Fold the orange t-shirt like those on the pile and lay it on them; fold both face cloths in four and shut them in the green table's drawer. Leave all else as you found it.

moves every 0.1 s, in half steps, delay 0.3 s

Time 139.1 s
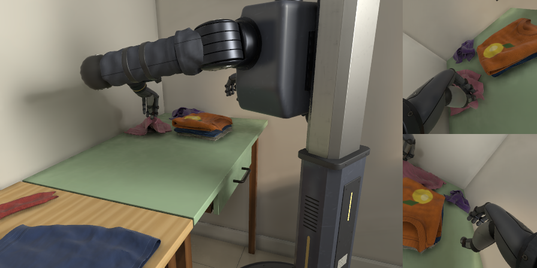C518 R537559576483597520437474573045t515517624i521577625m504577625r487577622l472579609e616574531 L448572548500600500465500406001t515462625i521446626m504445626r487453622l472451610e434515447

hold
L500500500
hold
hold
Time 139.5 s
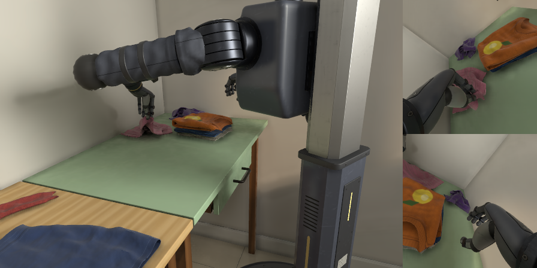C518 R537559576483597520437474573045t515517624i521577625m504577625r487577622l472579609e616574531 L446570542500600501468501405001t515462625i521446627m504446626r487453622l472451610e432515441

hold
hold
B500500502
B500500510
B500500523
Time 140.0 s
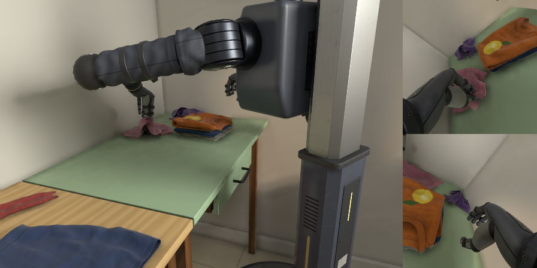C518 R537559576483597520437474573045t515517624i521577625m504577625r487577622l472579609e616574531 L446570542500600500468500405001t515462625i521446627m504446626r487453622l472451610e432515441

L498500496500498500500 B500500538
R497498498 B500500551
B500500562
R497500497 L499500499 B500500568
